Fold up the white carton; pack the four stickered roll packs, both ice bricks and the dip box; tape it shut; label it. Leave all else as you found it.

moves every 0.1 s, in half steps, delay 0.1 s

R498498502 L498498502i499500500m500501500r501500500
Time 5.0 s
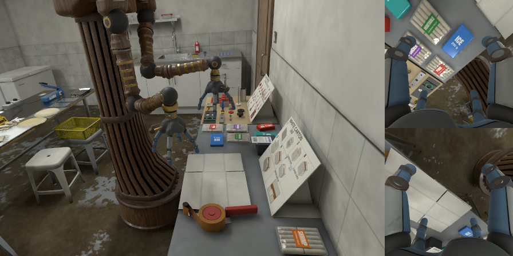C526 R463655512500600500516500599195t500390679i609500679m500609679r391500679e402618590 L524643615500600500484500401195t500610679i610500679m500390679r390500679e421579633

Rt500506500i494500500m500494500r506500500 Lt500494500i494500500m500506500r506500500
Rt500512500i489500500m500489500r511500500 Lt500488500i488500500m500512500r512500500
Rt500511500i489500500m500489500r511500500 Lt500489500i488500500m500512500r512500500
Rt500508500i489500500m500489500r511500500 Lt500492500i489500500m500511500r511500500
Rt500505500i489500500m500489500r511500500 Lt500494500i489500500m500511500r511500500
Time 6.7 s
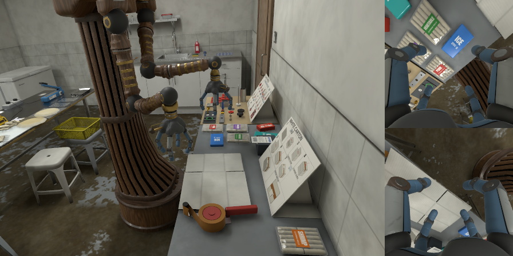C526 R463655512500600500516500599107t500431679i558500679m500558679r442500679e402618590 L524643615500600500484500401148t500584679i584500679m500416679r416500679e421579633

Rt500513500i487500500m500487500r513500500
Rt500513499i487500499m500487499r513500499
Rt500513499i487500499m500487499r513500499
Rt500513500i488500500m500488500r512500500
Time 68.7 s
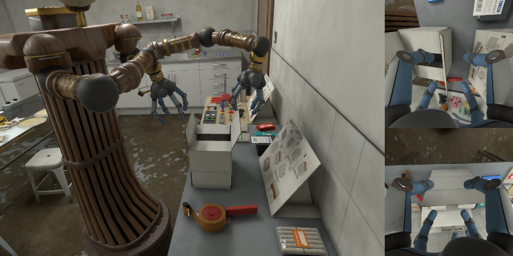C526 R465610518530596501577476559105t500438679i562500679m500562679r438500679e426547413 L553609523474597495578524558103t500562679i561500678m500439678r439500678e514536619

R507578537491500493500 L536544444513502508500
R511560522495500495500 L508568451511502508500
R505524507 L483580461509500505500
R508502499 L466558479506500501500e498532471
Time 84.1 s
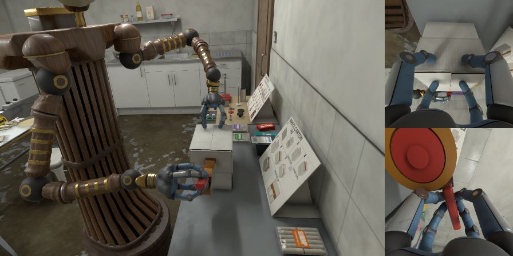C526 R497643429599500485492415447023t500479676i524503677m513522676r485502674e324652448 L513643547492585448579537549090t500555679i556501679m500445679r445500678e490540675

R503496510529502494500t505528480r524517481 Li494496499
R502496512531502494500t500524484i460498472m485464474r528497477 Lr497504502
R502496512531500494500
R504496515527500493500 Lm509500500
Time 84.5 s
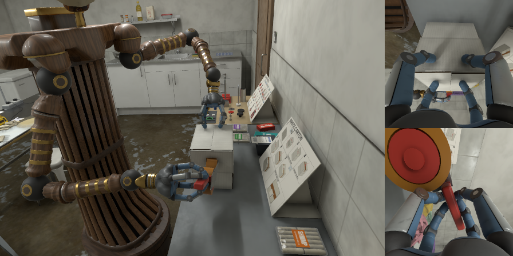C526 R497644429599500485490424436022t500480676i526503677m517522676r488503673e324653450 L514643548493585448579537550090t500555679i556500679m500446679r446501679e490540675

R504494515519500496500 Li493496498
Rt500523485r525498480 Lr497503501
Lr496502502
Li492496498
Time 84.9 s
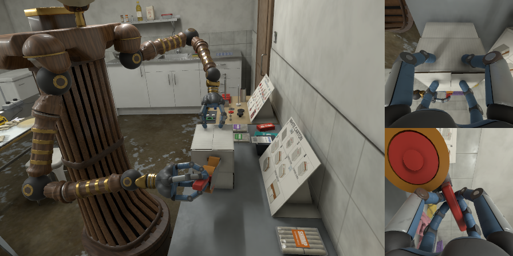C526 R497644429599500484489430430020t500481675i527504678m520521675r490502672e324654451 L514643548494585448579536550090t500555679i556500679m500446679r446501679e490539675

R502494514
R502490514510500497500
R502484514 Lm510500501r496502502
R502480514510498497500 Li491496498r496501502
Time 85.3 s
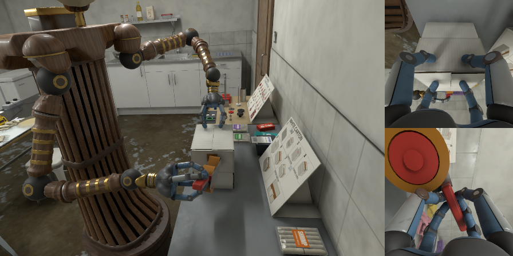C526 R497643429599500484488430429020t500481675i527504678m520521675r490503672e324654451 L514643548494585448579536550090t500555679i556500679m500445678r445501679e490540675

R502480514
R502478514511498495500
R502476514
R502474516510498497500 Lr498502501
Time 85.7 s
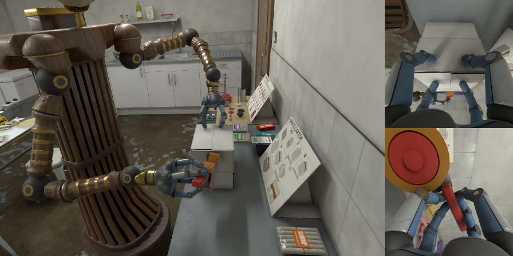C526 R497639429599500484488432428020t500481675i527504678m520521675r490503672e324654450 L514643548493585448578537550090t500555679i556500679m500445678r443500679e490540675

R502474516508498499500 Li490496498r499502501
R502472514494498501500 Lr500502501
R502470514480496501500
R498474500471498502500 Li490497498m510500501r501503500
